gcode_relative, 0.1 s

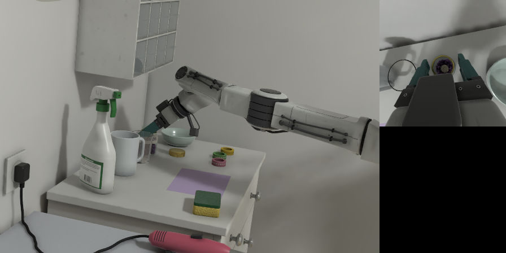R 603 -772 66, 50 -51 -70, -71 -70 0, 73. Camera 1519 901 576, -52 -82 -24, -85 51 12

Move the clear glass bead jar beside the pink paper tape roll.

G91 G1 X0.5 Y-0.5 Z-5.9 A0.0 B0.0 C0.0 S33.5
